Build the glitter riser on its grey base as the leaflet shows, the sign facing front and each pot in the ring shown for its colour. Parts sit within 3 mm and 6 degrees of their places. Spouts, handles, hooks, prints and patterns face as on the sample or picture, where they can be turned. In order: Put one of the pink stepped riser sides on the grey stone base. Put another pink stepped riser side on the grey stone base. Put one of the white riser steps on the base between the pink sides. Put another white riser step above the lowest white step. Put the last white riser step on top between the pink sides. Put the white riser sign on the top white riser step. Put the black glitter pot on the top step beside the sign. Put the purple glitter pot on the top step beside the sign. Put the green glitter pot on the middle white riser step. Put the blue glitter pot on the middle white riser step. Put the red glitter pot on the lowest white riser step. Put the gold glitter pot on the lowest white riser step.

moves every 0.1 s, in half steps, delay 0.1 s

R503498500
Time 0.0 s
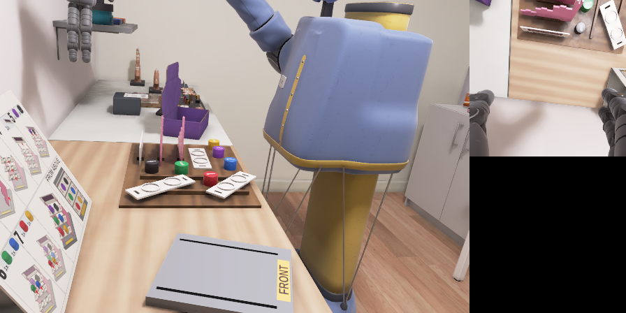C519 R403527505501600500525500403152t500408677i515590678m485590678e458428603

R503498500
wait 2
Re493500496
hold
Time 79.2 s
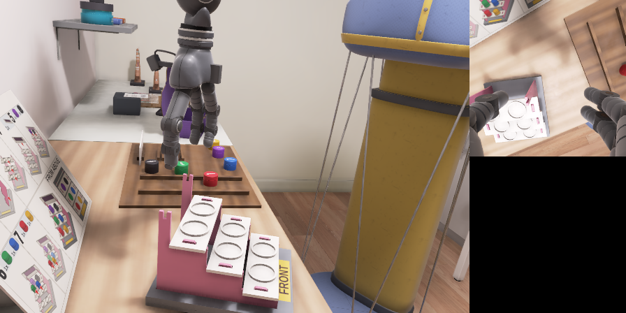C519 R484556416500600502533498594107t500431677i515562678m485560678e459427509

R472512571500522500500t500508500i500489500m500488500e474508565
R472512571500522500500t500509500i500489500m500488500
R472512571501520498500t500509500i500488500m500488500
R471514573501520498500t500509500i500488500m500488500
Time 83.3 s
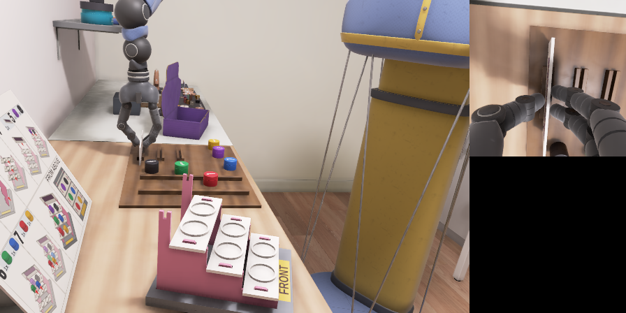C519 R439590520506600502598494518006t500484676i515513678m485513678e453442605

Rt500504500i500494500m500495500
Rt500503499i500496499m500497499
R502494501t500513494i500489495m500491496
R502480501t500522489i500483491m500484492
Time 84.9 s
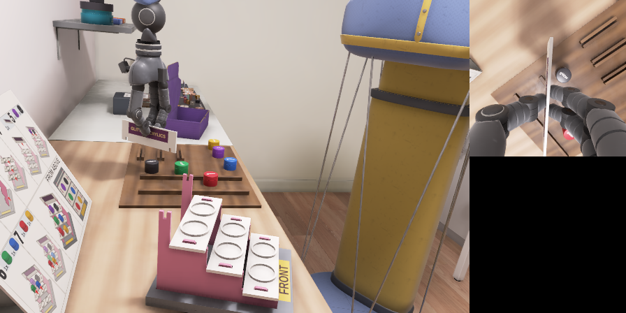C519 R454567475502600502542497591000t500489676i515509678m485509678e447430569

R541472392499432502500e506480393
R538462387497432503500
R540470391500434503500
R541466390500432503500
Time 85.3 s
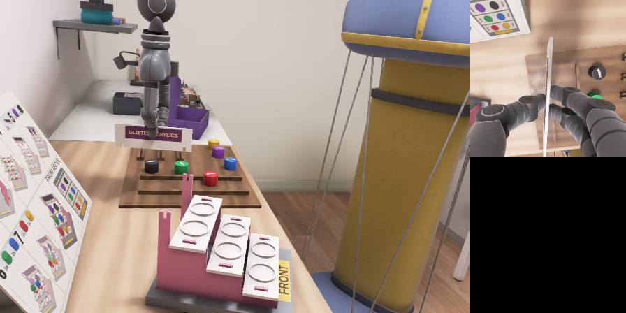C519 R461560452500600501493499600000t500489676i515509678m485509678e449424546

R541468390500432503500
R541468390500432503500
R541466390500432503500e538470393
R540466391500432503500e545468391
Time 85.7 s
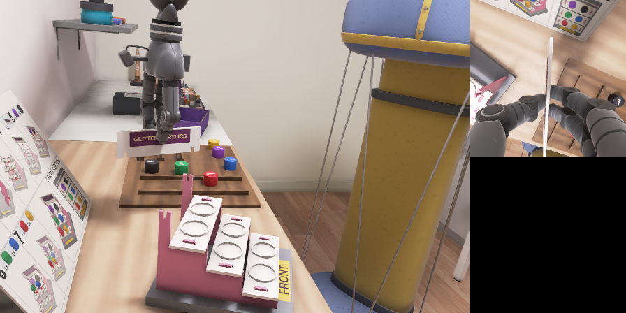C519 R469554428498600501446498584000t500489676i515509678m485509678e455419522

R540468391500432503500e551474390
R541470390500432503500e555474394
R540476394502434504500e561482394
R535486406502442504500e559490405
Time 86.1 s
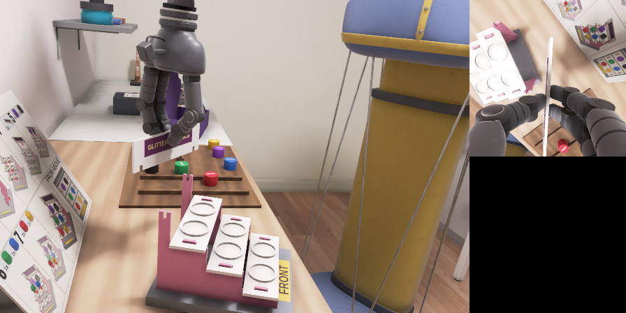C519 R477548404496600501412496547000t500489676i515509678m485509678e465412499

R529500422502452501500
R518514452500468500500
R510518477499484502500
R504514495
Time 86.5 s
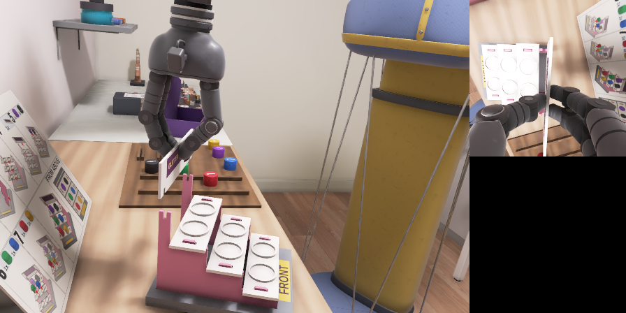C519 R483548387495600501401495514000t500489676i515509678m485509678e476410483

R504506501
R504500501
hold
hold
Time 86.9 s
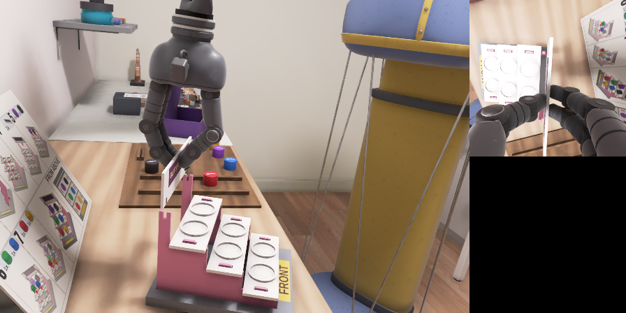C519 R483551387494600500401494511000t500489676i515509678m485509678e476412482

hold
R504504498
R507512498500502500500
R506514500
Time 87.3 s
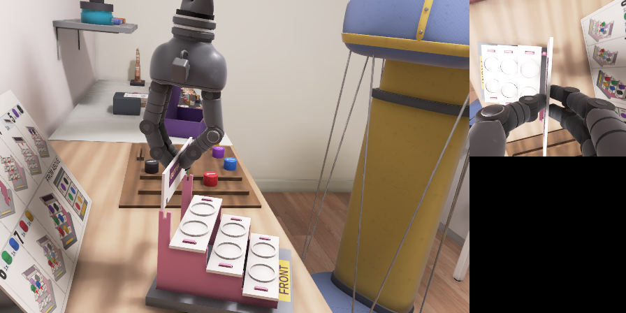C519 R483551386494600500401494512000t500489676i515509678m485509678e476412482

R504512501
R504510501
R503510500
R503508500
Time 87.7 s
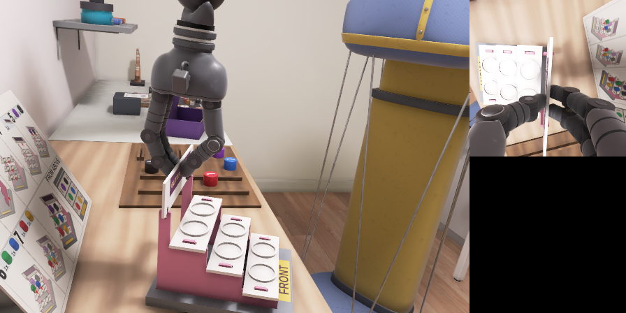C519 R484554386495600500401495512000t500489676i515509678m485509678e477414481

R503508500
R503508500
R503508500
R504508501
